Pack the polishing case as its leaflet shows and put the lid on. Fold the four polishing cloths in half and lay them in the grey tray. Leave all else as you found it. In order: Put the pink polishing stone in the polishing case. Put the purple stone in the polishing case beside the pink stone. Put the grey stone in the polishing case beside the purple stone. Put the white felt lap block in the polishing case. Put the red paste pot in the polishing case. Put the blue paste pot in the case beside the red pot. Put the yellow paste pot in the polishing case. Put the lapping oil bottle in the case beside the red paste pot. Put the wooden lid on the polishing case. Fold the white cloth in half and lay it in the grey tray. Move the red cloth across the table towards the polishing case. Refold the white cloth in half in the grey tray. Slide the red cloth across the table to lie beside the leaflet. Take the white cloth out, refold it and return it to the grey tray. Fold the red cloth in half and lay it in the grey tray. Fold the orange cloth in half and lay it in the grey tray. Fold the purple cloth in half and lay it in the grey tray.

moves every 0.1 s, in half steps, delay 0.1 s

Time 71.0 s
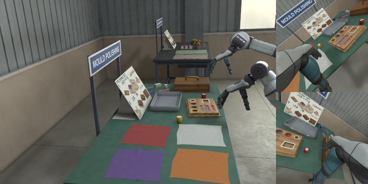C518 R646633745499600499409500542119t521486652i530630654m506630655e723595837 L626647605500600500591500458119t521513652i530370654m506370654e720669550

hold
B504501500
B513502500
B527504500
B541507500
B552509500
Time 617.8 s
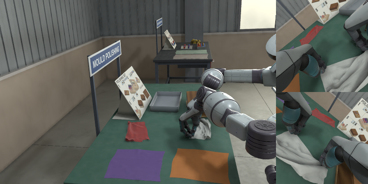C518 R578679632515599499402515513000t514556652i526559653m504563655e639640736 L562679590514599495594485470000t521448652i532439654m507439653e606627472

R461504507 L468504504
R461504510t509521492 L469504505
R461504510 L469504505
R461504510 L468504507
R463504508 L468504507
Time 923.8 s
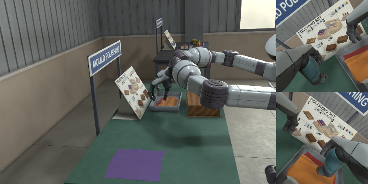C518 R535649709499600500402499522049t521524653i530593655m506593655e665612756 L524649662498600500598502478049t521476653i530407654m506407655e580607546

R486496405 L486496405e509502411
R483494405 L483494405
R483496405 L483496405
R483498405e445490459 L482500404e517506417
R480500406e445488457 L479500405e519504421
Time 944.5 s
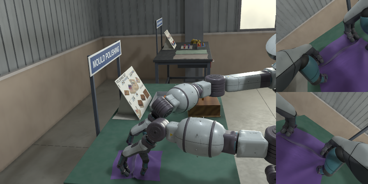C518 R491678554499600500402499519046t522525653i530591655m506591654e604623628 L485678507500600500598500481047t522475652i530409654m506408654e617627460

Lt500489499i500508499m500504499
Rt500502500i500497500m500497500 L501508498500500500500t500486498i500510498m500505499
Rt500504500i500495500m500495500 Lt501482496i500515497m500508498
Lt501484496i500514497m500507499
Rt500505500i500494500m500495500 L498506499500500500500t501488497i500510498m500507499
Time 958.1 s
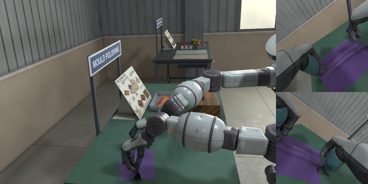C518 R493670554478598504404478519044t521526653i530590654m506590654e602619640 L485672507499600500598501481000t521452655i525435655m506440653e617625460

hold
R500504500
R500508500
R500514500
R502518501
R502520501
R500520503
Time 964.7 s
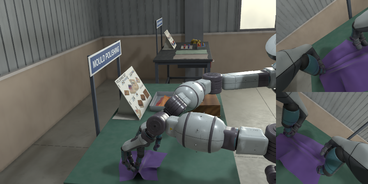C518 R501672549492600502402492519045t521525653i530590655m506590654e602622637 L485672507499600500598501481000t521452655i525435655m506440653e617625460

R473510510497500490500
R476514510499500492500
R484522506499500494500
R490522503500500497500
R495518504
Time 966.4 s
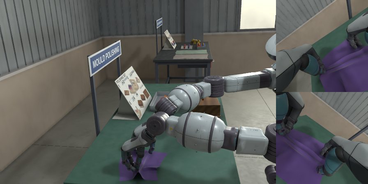C518 R496678552499600500402499519045t521525653i530590655m506590654e603625630 L485672507499600500598501481000t521452655i525435655m506440653e617625460

hold
Rt500501500
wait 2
R503506500t500504500i500496500m500497500
R504506498t500506500i500495500m500495500
R506506499
R506508499t500506500i500494500m500495500
R506508499t500506500i500494500m500495500
R506508499t500506500m500495500
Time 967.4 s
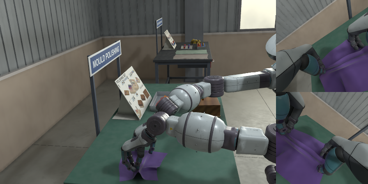C518 R497678551499600500402499519036t521529654i530587655m506585654e603625631 L485672507499600500598501481000t521452655i525435655m506440653e617625460

R508508499t500506499i500497499m500495500
R508508499t500506500m500495500
R508508499m500495500
R506506499t500504500m500495500
R506508499t500504500m500495500
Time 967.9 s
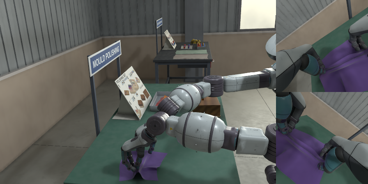C518 R498678551499600500402499519022t521539653i530585655m506577655e603625633 L485672507499600500598501481000t521452655i525435655m506440653e617625460

R506506499t500504500m500495500
R507506497t500504500m500494500
R507508497t500504500m500494500
R507508497t500505500m500499499
R508508499t500505500
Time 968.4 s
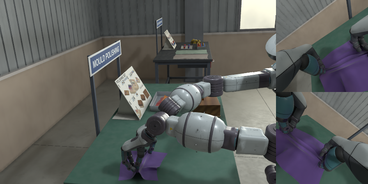C518 R499678551499600500402499519013t522544653i530585655m506571656e603625634 L485672507499600500598501481000t521452655i525435655m506440653e617625460

R508508499t500504500
R506506499t500503500
Rt500503500
R503506500t500503500
Rt500504500
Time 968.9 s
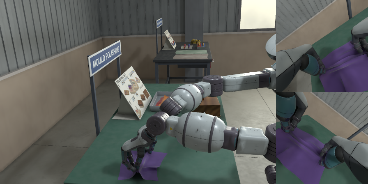C518 R501678551499600500402499519007t522551653i530585655m506571654e603625635 L485672507499600500598501481000t521452655i525435655m506440653e617625460

Rt501507498i500494499m500497499
Rt502515494i500489498m500495498
Rt503522490i499485496m500492497
hold
hold
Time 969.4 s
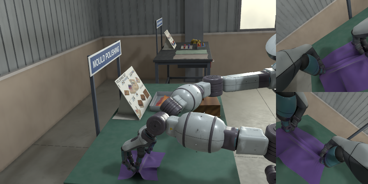C518 R501679550499600500402499519000t523559651i530579654m506570654e603626635 L485672507499600500598501481000t521452655i525435655m506440653e617625460

Rt501516493i500490497
hold
R499502502 L500500500
R499500502 L500498500
R500496500 L498496499
R500492500m501493497 L498494499
R500488500 L500494500
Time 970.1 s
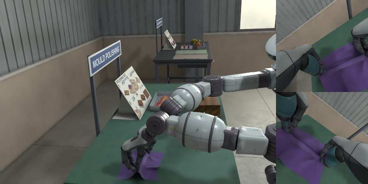C518 R501678550500600500402500519000t523560651i530579654m506568654e603625635 L485671507499600500598501481000t521452655i525435655m506440653e617625460

R500486500 L500494500
R500484500 L500492500
R500482500 L500490500
R499482502 L500490500
R499480502 L500490500
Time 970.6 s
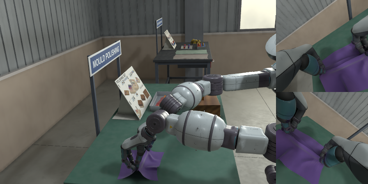C518 R501674550500600500402500519000t523560651i530579654m506568653e603624635 L485669507499600500598501481000t521452655i525435655m506440653e617625460

R499480502 L500490500
R500478500 L500490500
R500480500e500482497 L500492500
R500480500 L500492500
R499482502 L500490500
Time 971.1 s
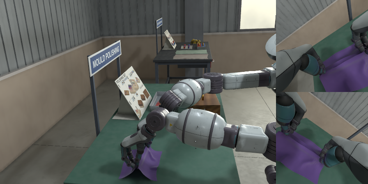C518 R501669551500600500402500519000t523560651i530579654m506568653e603621635 L485667507499600500598501481000t521452655i525435655m506440653e617624460

R499484502 L500492500
R497484500 L500492500
R498486499 L500494500
R500488500 L498494499
R500492500 L498496499
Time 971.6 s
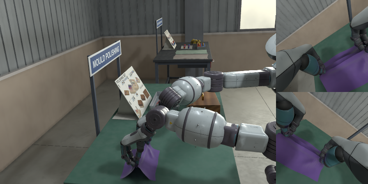C518 R501665551500600500402500519000t523560651i530579654m506568653e603618634 L485665507499600500598501481000t521452655i525435655m506440653e617624460

R500494500 L500496500
hold
R500498500
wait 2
R500496500 L500496500
R500490500 L500490500
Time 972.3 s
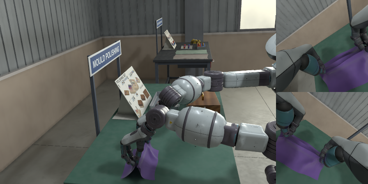C518 R501664551500600500402500519000t523560651i530579654m506568653e603618634 L485664507499600500598501481000t521452655i525435655m506440653e617623460

R500482503 L500482503
R500478503 L500476503
R501472506 L502470504
R503466507 L501466506
R504460512 L502462511
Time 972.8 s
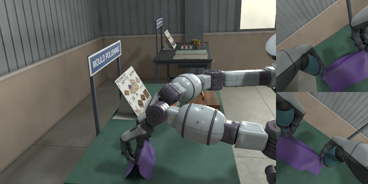C518 R501660551500600500402500519000t523560651i530579654m506568653e603616634 L485660507499600500598501481000t521452655i525435655m506440653e616622461

R505456518e500472522 L505458518e498480506
R506456526e501468533 L509456526500498500500
R509456536500498500500e501460544 L512454535
R514460546e502456560 L517460546
R514466556500498500500e502464570 L518466554
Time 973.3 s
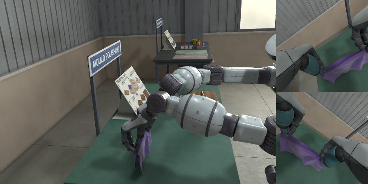C518 R502649556499600500402499518000t524560651i530579654m506568653e603609641 L487649512499600500598501482000t521452655i525435655m506440653e615618462

R518474561 L519474560500498500500
R517478563 L520478563
R517480563500498500500 L520480563
R517480563 L520482563498498499500
R519480564500498497500e507490566 L520480563
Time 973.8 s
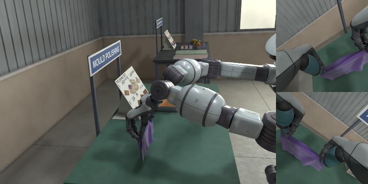C518 R506643571498600500401498517000t524560651i530579654m506568653e603603659 L492643527499600500599501483000t521452655i525435655m506440653e613616464

R517480563500498497500e511486564 L521480564e487488515
R516480565e515486566 L521480561501498498500e486486517
R517482563 L520480563e483486520
R517484566501498498500 L519484564e482490522
R516488565 L517488566500500500500e481488523
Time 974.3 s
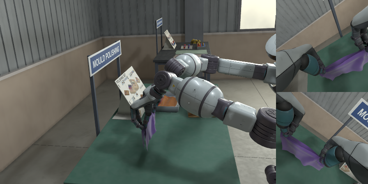C518 R511638587498600500401498516000t524560651i530579654m506568653e606601676 L497638542499600500599501485000t521452655i525435655m506440653e609613468

R513490565 L516490565
R513490565 L515490566
R513494568 L515494566
R511496568e519522560 L513496565
R511498568e519522557 L512498567e476492534
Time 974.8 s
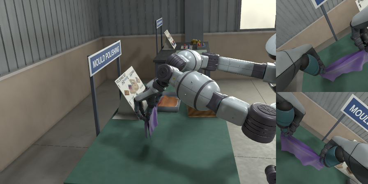C518 R514635603499600500401499515000t524560651i530579654m506568653e611601691 L501635559499600500599501485000t521452655i525435655m506440653e604611475

R512500567e521514557 L511496568500498500500e478488536
R512494567500498500500e527502556 L511496568e475486536
R512496567e525500554 L513496568e479488537
R511498568 L513500565
R512500567 L512500567
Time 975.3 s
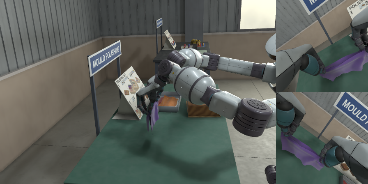C518 R517634620498600500401498514000t524560651i530579654m506568653e616604705 L504634576499600500599501486000t521452655i525435655m506440653e599609483

R512498567 L510498566
R512498567 L511498568
R511496568e530502545 L512498567e479490541
R512498567e531500546 L513498568e481486545
R512496567e531504543 L513496568
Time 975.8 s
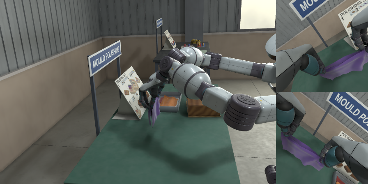C518 R520634637498600500401498514000t524560651i530579654m506568653e623606718 L507634593499600500599501486000t521452655i525435655m506440653e593607494

R510498563e530504541 L512494562
R506500541 L509500540
R503500517 L503500517
R501500498501498498500
hold
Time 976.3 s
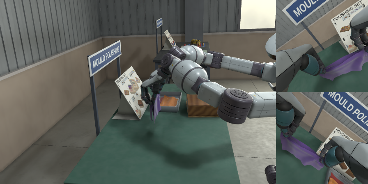C518 R522633650499600500401499514000t524560651i530579654m506568653e629606726 L509633605499600500599501486000t521452655i525435655m506440653e590605502

hold
hold
hold
R504498525 L504498525500498500500
R508498552 L509498550
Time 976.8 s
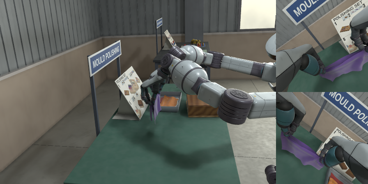C518 R522633649499600500401499513000t524560651i530579654m506568653e629606726 L509633605499600500599501486000t521452655i525435655m506440653e590605502

R511498571 L511498571
R510500573 L512498574
R508498569e534502536 L510498570e483486556
R506496565e533500533 L507498566
R506496565e535504534 L506498565
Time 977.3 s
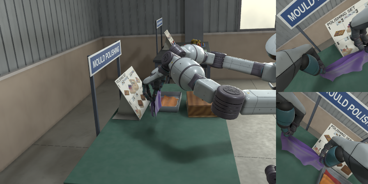C518 R524633664499600500401499513000t524560651i530579654m506568653e636608734 L511633620499600500599501487000t521452655i525435655m506440653e586604514

R505498569e533508533 L503498568
R502506570498500499500e529510528 L503506568
R498498569e530502526 L500500570
R499496568 L501496569
R505504567 L503506566
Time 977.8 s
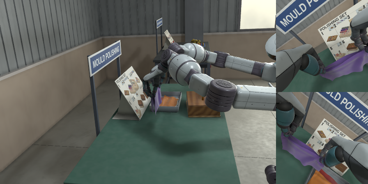C518 R524632681499600500401499513000t524560651i530579654m506568653e644609741 L512632637499600500599501487000t521452655i525435655m506440653e583601528

R499500568 L499500568
R498502569 L498500569
R499502568 L498502569
R501500569e523502519 L499500568e502494567
R500498566e525498517 L502500567e500492566
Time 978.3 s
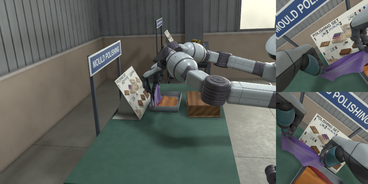C518 R525633698499600500401499513000t524560651i530579654m506568653e650611746 L512633654500600500599500487000t521452655i525435655m506440653e581601545

R499500568 L502500567e504494564
R499500568 L501500569e505494569
R499502568 L499502568
R501502569 L499500568
R501502569 L499500568
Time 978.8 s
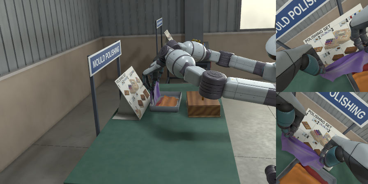C518 R525633715499600500401499513000t524560651i530579654m506568653e655612750 L512633671500600500599500487000t521452655i525435655m506440653e582600562

R499500568 L501500569
R497500567 L499502568
R495502567 L495502567e521494575
R490502566e503498502 L489504568
R486504566e498494499 L486504568
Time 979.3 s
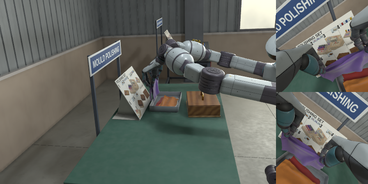C518 R524633732499600500401499513000t524560651i530579654m506568653e658613752 L511633688500600500599500487000t521452655i525435655m506440653e586600581

R481504565 L483506566
R479510561 L479508561
R478512553 L478512553
R478522536 L476522537
R479532517 L477532518
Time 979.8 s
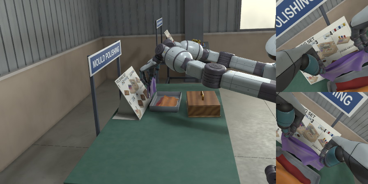C518 R520635748499600500401499513000t524560651i530579654m506568653e656613751 L507635703500600500599500487000t521452655i525435655m506440653e596601605

R485540504 L485538504
R493538500 L494538498
R500530500 L498532499t503469488
R504524501 L501524498
R504520501 L503518500
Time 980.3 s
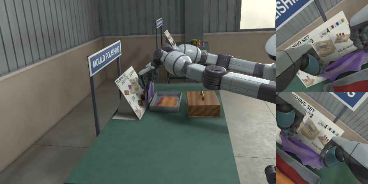C518 R517643750499600500401499513000t524560651i530579654m506568653e654617750 L504643705499600500599501487000t521452655i525435655m506440653e597606609

R503514500e507500505 L503516500
R498506499
R498502499
hold
hold
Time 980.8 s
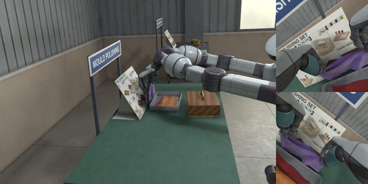C518 R517646750499600500401499513000t524560651i530579654m506568653e655618751 L504647706499600500599501487000t521452655i525435655m506440653e596608607

hold
hold
hold
hold
R503504500 L500504500
